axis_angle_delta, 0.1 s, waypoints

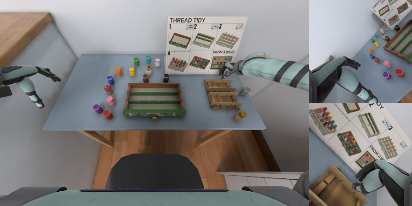R 590 -383 69, 8 0 -100, 100 -4 8, 14, tips 13 26 105, 18 53 106, 3 53 106. L 339 321 258, 0 0 -100, -100 0 0, 81, tips 13 10 103, 18 -89 104, 3 -89 105. Base. Head 0 52. Camera 132 0 531, 52 0 -86, 0 -100 0

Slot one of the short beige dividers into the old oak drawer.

right position: -0.1 0.0 -1.5; rotation: -0.32 0.50 0.80 0.5; gripper: 1.4; thumb: 0.0 0.0 0.0; index: 0.0 0.1 0.0; middle: 0.0 0.0 0.0
left position: 0.0 0.1 0.0
base: 0.0 0.0 0.0
head: 0.3 0.0
